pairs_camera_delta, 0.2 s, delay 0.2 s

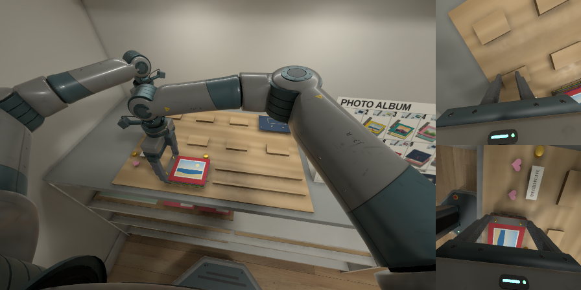R -175 70 587, 0 68 74, 16 -73 67, 109. L -267 -92 721, 0 68 74, 90 31 -29, 39. Base. Head 9 47. Camera 529, 0 -68 -73

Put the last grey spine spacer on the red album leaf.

R: position x=+0 y=+0 z=+0 grip=+19 | L: position x=+0 y=+0 z=+0 | base forward=+0 left=+0 turn_left=+0.0
